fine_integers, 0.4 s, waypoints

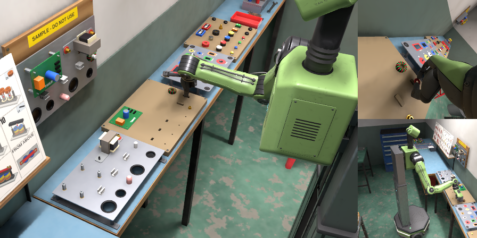R 420 -487 18, -10 -4 -99, 17 -99 2, 6, tips 18 31 107, 18 61 108, 7 45 64, -10 42 58. Base. Camera 186 877 1011, 14 -76 -63, -97 -25 8
41951,-48685,1753,30959,2579,-1599,616,1825,3137,10675,1830,6052,10798,659,4453,6446,-975,4183,5760,0,0,0

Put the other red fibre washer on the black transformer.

42071,-48497,2779,31001,2180,-1611,0,1777,3358,10525,1909,5584,10582,660,4463,6448,-971,4109,5829,-1,0,-1
